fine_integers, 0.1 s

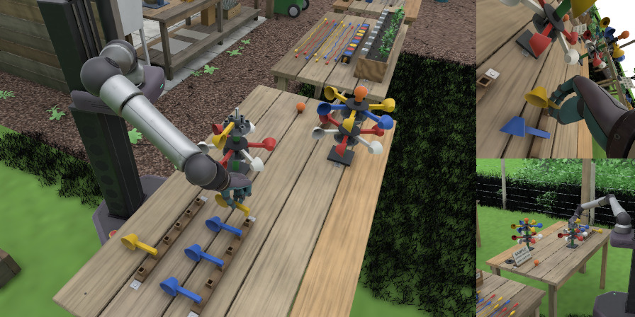R 563 -342 92, 19 -8 -98, 37 93 0, 7, tips 15 34 124, 23 56 125, 6 56 126, -10 40 59, -21 40 53. Base. Camera 695 -961 827, -15 73 -66, 97 22 2
56273,-34213,9181,5550,28842,-647,660,1487,3411,12414,2346,5554,12525,637,5588,12557,-960,4018,5865,-2117,3984,5337,0,0,0

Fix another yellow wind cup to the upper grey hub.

57281,-33370,11978,9436,27942,-927,0,1686,5210,11814,2149,4653,12234,520,4688,12158,-964,4117,5666,-2107,4065,5211,4,-5,2
